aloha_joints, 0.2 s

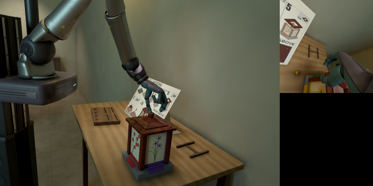R joints 8 47 42 117 64 -49 -68, 514 144 1010, 8 -19 -98, 100 5 8, 34, tips 15 22 124, 24 72 125, 6 72 125, -10 40 66, -21 39 60. Torso joints 833. Base. Camera 507 -671 1294, -8 96 -26, 99 10 7
[0.144, 0.820, 0.728, 2.050, 1.119, -0.861, -1.187, 0.36, 0.015, 0.022, 0.124, 0.024, 0.072, 0.125, 0.006, 0.072, 0.125, -0.010, 0.040, 0.066, -0.021, 0.039, 0.060, 0.833, 0.000, 0.000, 0.000]

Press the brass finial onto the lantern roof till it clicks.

[0.000, 0.936, 0.713, 1.911, 1.324, -1.091, -1.024, 0.36, 0.015, 0.022, 0.124, 0.024, 0.072, 0.125, 0.006, 0.072, 0.126, -0.010, 0.040, 0.066, -0.021, 0.039, 0.060, 0.833, 0.000, 0.000, 0.000]
